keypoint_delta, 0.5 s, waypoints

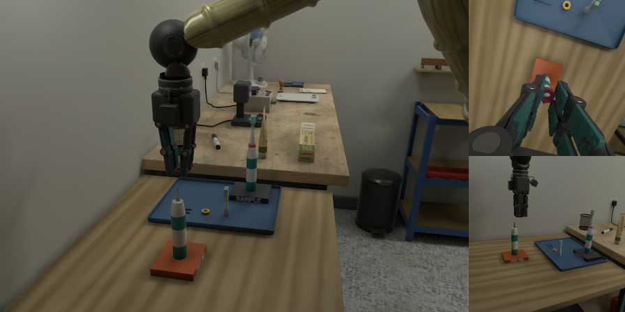R -107 297 742, 1 100 1, 98 0 -19, 17. Camera 514, 0 35 94, 100 -1 0

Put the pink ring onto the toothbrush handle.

R498513471505501499497501501
